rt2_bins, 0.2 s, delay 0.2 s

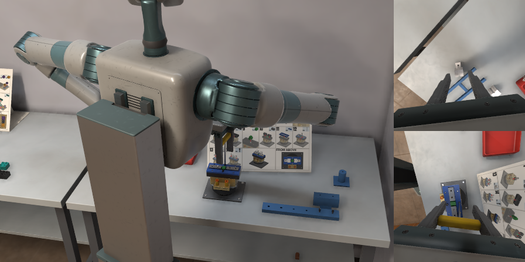R 402 21 1007, 0 0 -100, 99 13 0, 79. L 229 437 914, 0 0 -100, 98 -21 0, 52. Base. Camera -837 -801 2019, 68 52 -52, 59 -81 -4

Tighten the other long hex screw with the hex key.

0 127 128 136 129 129 169 117 128 128 128 128 128 128 152 128 128 128
